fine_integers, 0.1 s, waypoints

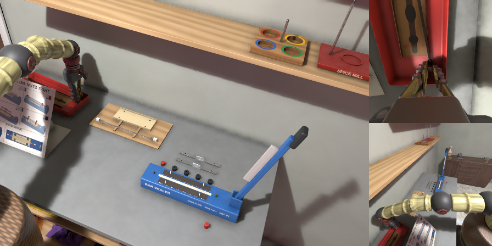R 813 253 31, -1 -1 -100, 100 -3 -1, 17. Base. Camera -146 -684 1081, 69 25 -68, 42 -90 9
81260,25309,3115,-22523,-21895,134,1686,0,0,0

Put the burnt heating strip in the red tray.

81185,25305,2759,-22578,-21831,-19,1802,6,88,1
